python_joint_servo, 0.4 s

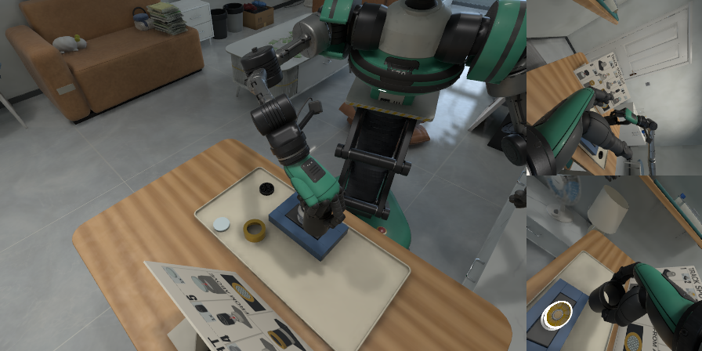R joints 88 27 -65 67 95 -74 -38, 624 -63 190, 0 1 -100, 30 96 1, 49, tips 15 13 124, 24 78 125, 6 76 125, -10 43 56, -22 42 51. L joints 15 32 24 118 97 -64 70, 495 239 334, 12 -98 17, -95 -6 32, 96, tips 15 12 123, 21 -106 124, 4 -106 125, -13 -107 122, -28 -104 102. Torso joints 204. Base. Camera 991 11 667, -62 -33 -71, -44 90 -3
right.servo_j([1.540, 0.474, -1.131, 1.168, 1.657, -1.288, -0.665])
right.gripper.move(0.049)
right.move_thumb(0.015, 0.013, 0.124)
right.move_index(0.024, 0.078, 0.125)
right.move_middle(0.006, 0.076, 0.125)
right.move_ring(-0.010, 0.043, 0.056)
right.move_little(-0.022, 0.042, 0.051)
left.servo_j([0.263, 0.565, 0.412, 2.067, 1.696, -1.125, 1.227])
left.gripper.move(0.096)
left.move_thumb(0.015, 0.012, 0.123)
left.move_index(0.021, -0.106, 0.124)
left.move_middle(0.004, -0.106, 0.125)
left.move_ring(-0.013, -0.107, 0.122)
left.move_little(-0.028, -0.104, 0.102)
torso.move(0.204)
base.move(0.000, 0.000, 0.000)

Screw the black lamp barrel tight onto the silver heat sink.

right.servo_j([1.548, 0.510, -1.094, 1.193, 1.722, -1.385, -0.763])
right.gripper.move(0.034)
right.move_thumb(0.016, 0.030, 0.123)
right.move_index(0.023, 0.068, 0.124)
right.move_middle(0.006, 0.067, 0.123)
right.move_little(-0.021, 0.042, 0.051)
